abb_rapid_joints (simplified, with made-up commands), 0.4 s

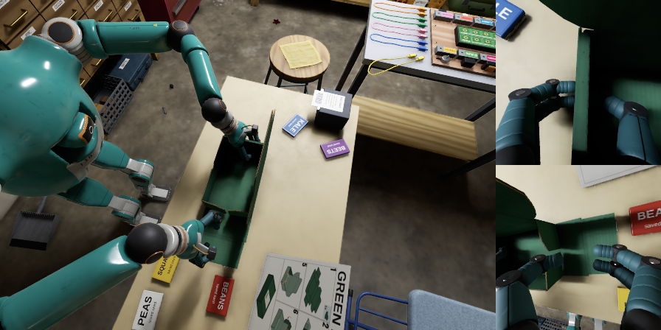R joints 119 76 -92 99 -85 54 -29, 621 -203 104, 38 24 -89, -13 -94 -31, 40, tips 0 -29 130, 12 27 131, -12 28 131. L joints 97 52 -72 91 -127 68 -24, 675 126 13, 56 -3 -83, -4 -100 1, 4, tips 0 11 128, 12 -10 129, -12 -10 130. Torso joints 385. Base. Camera 724 -275 769, -8 41 -91, 98 19 0
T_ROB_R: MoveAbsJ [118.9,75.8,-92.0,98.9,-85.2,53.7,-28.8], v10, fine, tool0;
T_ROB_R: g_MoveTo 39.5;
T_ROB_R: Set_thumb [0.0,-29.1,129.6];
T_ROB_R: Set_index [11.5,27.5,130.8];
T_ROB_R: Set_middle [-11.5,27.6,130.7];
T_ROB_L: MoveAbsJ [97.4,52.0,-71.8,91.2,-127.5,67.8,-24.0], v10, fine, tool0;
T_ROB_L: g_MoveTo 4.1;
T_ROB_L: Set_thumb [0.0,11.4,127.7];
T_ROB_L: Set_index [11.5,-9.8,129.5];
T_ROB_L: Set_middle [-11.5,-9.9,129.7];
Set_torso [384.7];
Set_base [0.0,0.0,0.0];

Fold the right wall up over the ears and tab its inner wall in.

T_ROB_R: MoveAbsJ [104.8,81.1,-87.5,90.7,-64.3,48.9,-49.5], v300, fine, tool0;
T_ROB_R: g_MoveTo 39.9;
T_ROB_R: Set_thumb [0.0,-29.0,129.6];
T_ROB_R: Set_index [11.5,27.7,130.9];
T_ROB_R: Set_middle [-11.5,27.4,131.3];
T_ROB_L: MoveAbsJ [96.4,52.4,-71.6,91.4,-128.2,66.4,-23.5], v20, fine, tool0;
T_ROB_L: g_MoveTo 0.0;
T_ROB_L: Set_thumb [0.0,-6.4,115.7];
T_ROB_L: Set_index [11.5,6.3,120.4];
T_ROB_L: Set_middle [-11.5,6.2,120.6];
